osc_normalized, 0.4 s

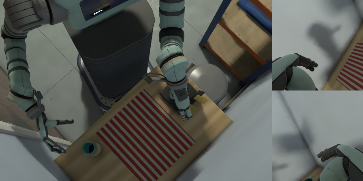R 356 -323 238, 63 71 -32, 75 -66 3, 81, tips 13 -10 103, 18 89 104, 3 90 105. L 441 43 277, 0 0 -100, -100 0 0, 81, tips 13 10 103, 18 -89 104, 3 -89 105. Base. Camera 533 -165 1335, -18 10 -98, 48 88 0

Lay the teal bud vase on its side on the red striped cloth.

[0.012, 0.019, -0.345, 0.114, -0.061, -0.089, -0.89, 0.002, 0.040, 0.005, 0.000, -0.037, 0.008, 0.000, -0.031, 0.000, 0.089, 0.110, -0.224, 0.006, -0.001, 0.157, -0.42, 0.001, -0.108, 0.006, -0.001, 0.107, 0.007, 0.000, 0.102, 0.000, 0.000, 0.000, 0.000]
